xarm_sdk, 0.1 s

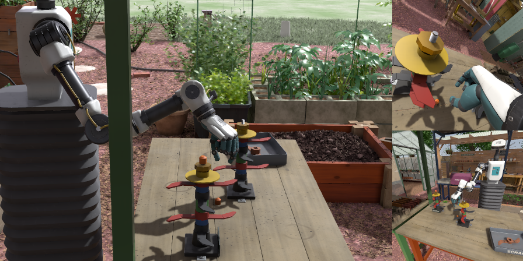R 535 -443 156, 0 0 -100, 80 -61 0, 16, tips 15 24 124, 16 67 125, 7 43 74, -10 41 66, -21 39 60. Base. Camera 194 -2081 788, 15 94 -31, 99 -15 1
arm.set_servo_cartesian([535.0, -443.0, 155.8, 179.9, 0.2, 52.7])
arm.set_gripper_position(144)
arm.move_thumb(15.4, 24.1, 124.0)
arm.move_index(15.5, 67.3, 125.1)
arm.move_middle(6.5, 43.5, 74.2)
arm.move_ring(-10.0, 40.6, 65.8)
arm.move_little(-21.4, 39.0, 59.8)
base.move(0.0, 0.0, 0.0)

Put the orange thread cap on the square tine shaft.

arm.set_servo_cartesian([516.9, -444.8, 107.9, 180.0, 0.1, 60.2])
arm.set_gripper_position(168)
arm.move_thumb(15.1, 22.3, 124.3)
arm.move_index(15.4, 70.5, 125.0)
arm.move_middle(6.5, 43.6, 74.8)
arm.move_ring(-10.1, 41.0, 66.1)
arm.move_little(-21.2, 39.0, 60.4)
base.move(-0.1, 0.0, 0.0)
